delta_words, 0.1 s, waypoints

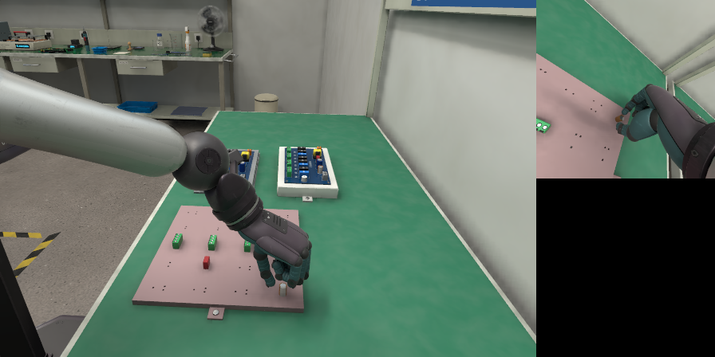R 29 392 426, 0 100 0, 100 0 -6, 9, tips 15 29 125, 15 63 126, 6 44 74, -10 40 66, -22 39 60. Base. Camera 422, 1 45 89, 100 -2 0

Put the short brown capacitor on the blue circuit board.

R down 11 close 9t500506500i501493500m500499499r500500500l500500499 B500500500
